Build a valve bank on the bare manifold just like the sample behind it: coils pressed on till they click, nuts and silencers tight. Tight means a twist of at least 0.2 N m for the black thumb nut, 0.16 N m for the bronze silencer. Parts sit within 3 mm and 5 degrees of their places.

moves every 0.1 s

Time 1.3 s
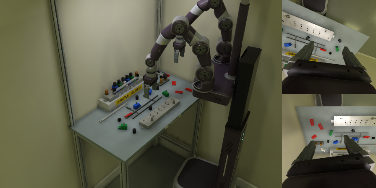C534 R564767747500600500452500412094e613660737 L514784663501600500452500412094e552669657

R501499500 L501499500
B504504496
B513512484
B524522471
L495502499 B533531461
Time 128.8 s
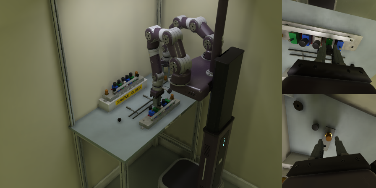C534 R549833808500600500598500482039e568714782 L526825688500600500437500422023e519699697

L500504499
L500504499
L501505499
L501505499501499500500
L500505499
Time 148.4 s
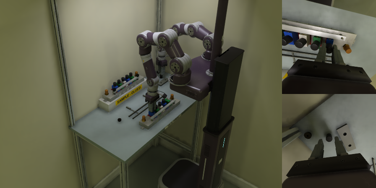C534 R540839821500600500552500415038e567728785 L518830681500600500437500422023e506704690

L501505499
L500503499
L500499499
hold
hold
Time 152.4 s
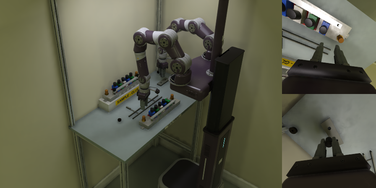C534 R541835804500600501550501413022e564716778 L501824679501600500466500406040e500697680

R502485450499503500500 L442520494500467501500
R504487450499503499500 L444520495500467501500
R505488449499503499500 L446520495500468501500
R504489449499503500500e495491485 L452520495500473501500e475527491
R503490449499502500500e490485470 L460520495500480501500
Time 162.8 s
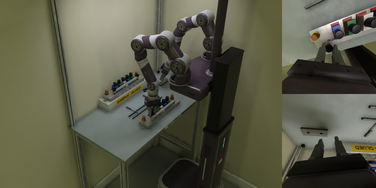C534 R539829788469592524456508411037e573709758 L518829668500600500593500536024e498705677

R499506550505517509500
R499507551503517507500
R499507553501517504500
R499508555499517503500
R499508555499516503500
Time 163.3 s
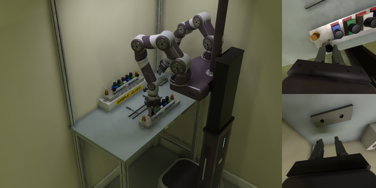C534 R538834817470589535429504429037e575719770 L518829668500600500593500536024e498705677

R500508552499514503500
R501510549499513503500
R502511539499510502500
R502511525499506502500
R502508513500504502500e495507516
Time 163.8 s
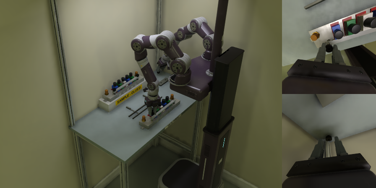C534 R538840837474589538418500443037e577732779 L518829668500600500593500536024e498705677

R502503505e494498513
Re498499505 Le510497496
hold
hold
hold
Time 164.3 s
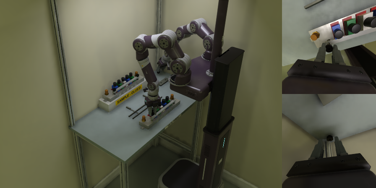C534 R538840837474588539417500444037e575732782 L518829668500600500593500536024e501704676

R501500500
hold
L499500499
hold
hold
hold
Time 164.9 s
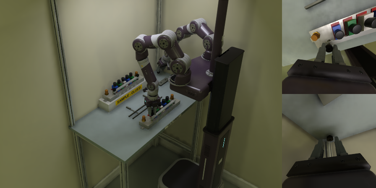C534 R538841837474588539417500444037e575732782 L518829668500600500593500536024e500704676

R501499499500500500500
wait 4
L501501499
L501503500
L501504500
L501504500
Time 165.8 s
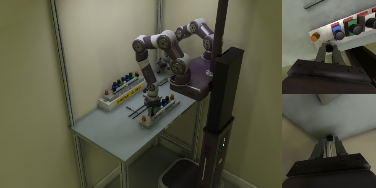C534 R538841837474588539417500444037e575732782 L518831669500600500593500536024e500706676

L501505499
L501505499
L500504499
L500504499
L501504499
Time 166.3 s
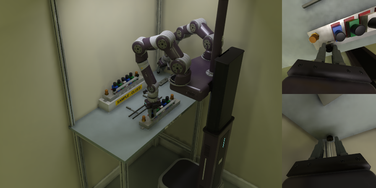C534 R538841837474588539417500444037e575732782 L518833668500600500593500536023e500708677

L501499499
hold
hold
hold
hold
hold
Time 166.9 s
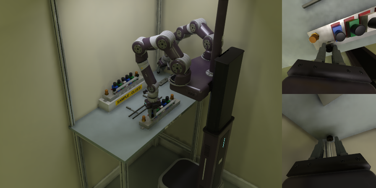C534 R538841837474588539417500444037e575732782 L518833668500600500593500536023e500708677

R499501501502500501500
R497504502503499502500
R496507504503499502500e497511503
R496509505503500502500
R497509505
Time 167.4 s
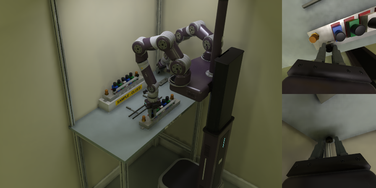C534 R536845840471586542417500444037e574736783 L518833668500600500593500536023e500708676

R498506504
R499505502
R499503501
R500501500
hold
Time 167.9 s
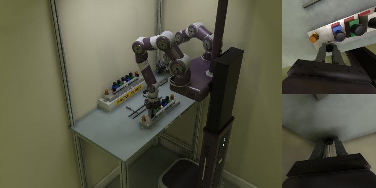C534 R535847841471586543417500444037e574740783 L518833668500600500593500536023e500708676

hold
R501499500500500500463
hold
hold
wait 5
R500498498
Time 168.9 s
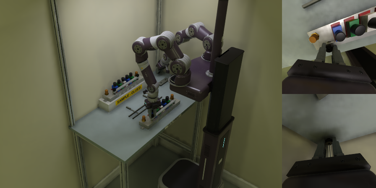C534 R535847841471586542417500444025e574741783 L518833668500600500593500536023e500708676

hold
hold
hold
R502497498
R504495496
R508494490
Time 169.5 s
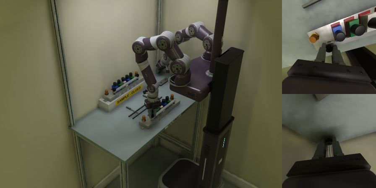C534 R536846840471586542417500444025e574739783 L518833668500600500593500536023e500708676

R512494484
R515497479
R516499478
R514501480
R511502484
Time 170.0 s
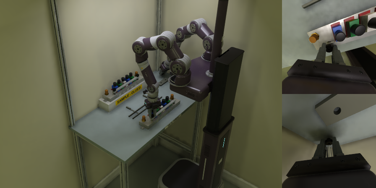C534 R543845830471586543417500444025e576732781 L518833668500600500593500536023e500708676

R507502491
R503501496
R502501498
hold
hold
hold
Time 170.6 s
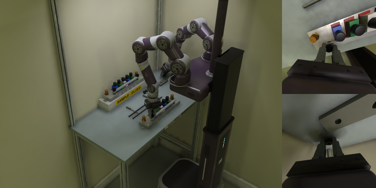C534 R544846827471586542417500444024e576733780 L518833668500600500593500536023e500708676

hold
R501500499
R501501499
hold
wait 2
R501499500500500500510
